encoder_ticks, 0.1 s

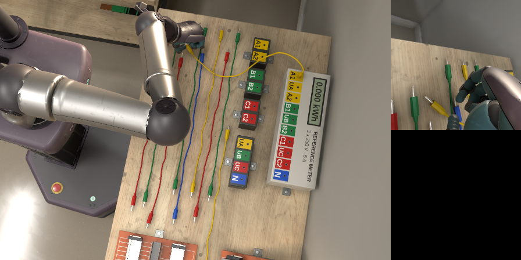R joints -2 81 59 117 45 -62 -100, 352 330 43, 13 -22 -97, 61 79 -10, 10, tips 17 30 107, 17 65 108, 6 44 74, -10 40 66, -21 39 59. Torso joints 794. Base. Camera 540 -175 1435, -7 19 -98, 96 28 -2
2029,2975,2722,3374,2556,1345,914,10,17,30,107,17,65,108,6,44,74,-10,40,66,-21,39,59,794,0,0,2048

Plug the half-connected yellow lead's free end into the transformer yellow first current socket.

2127,3014,2721,3318,2661,1565,797,10,17,30,107,17,65,108,6,44,74,-10,40,66,-21,39,59,792,0,0,2048
